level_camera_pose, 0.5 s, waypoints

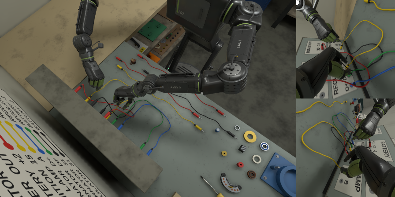R -309 810 394, -36 82 -45, 77 0 -63, 10, tips 15 29 124, 15 64 125, 6 44 74, -10 41 64, -22 39 59. L -166 805 289, -35 79 -51, 82 0 -58, 10, tips 15 -29 124, 15 -65 126, 6 -44 73, -10 -41 64, -21 -39 59. Base. Camera 922, -4 93 37, 100 5 0
R423702349464582455577500437010t500500500i500500500m500500500r500500500l500500500 L458701322465579449582500442010t500500500i500500500m500500500r500500500l500500500 B500500500

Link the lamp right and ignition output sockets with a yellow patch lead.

R430700360457588479552505415010m500500499r500499502l501500500 L483701316483577438596498471010t500501500i500501500m500500501r500500502 B499500500
